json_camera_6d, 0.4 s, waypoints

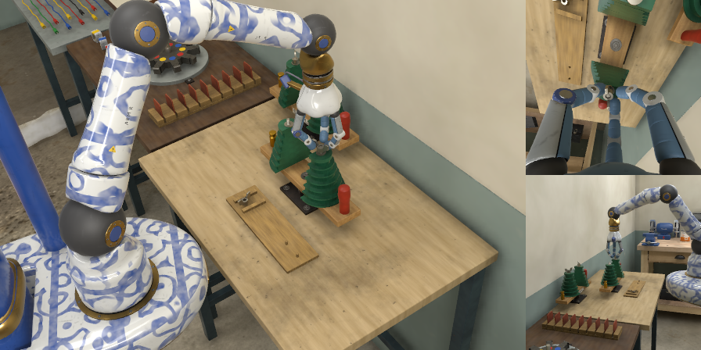R 123 -71 1332, 10 74 67, 96 -26 13, 16, tips 0 -20 146, 9 8 145, -12 10 145. Base. Camera 1040, -10 -74 -67
{"arm": {"position": [0.123, -0.071, 1.332], "rotation": [-0.270, -0.623, 0.734, 0.957, -0.256, 0.134], "gripper": 0.016, "thumb": [0.000, -0.020, 0.146], "index": [0.009, 0.008, 0.145], "middle": [-0.012, 0.010, 0.145]}, "base": [0.000, 0.000, 0.000]}

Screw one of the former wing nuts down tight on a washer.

{"arm": {"position": [0.129, -0.068, 1.328], "rotation": [0.591, -0.584, 0.556, 0.800, 0.336, -0.497], "gripper": 0.015, "thumb": [0.000, -0.018, 0.145], "index": [0.010, 0.008, 0.145], "middle": [-0.012, 0.008, 0.145]}, "base": [0.000, 0.000, 0.000]}
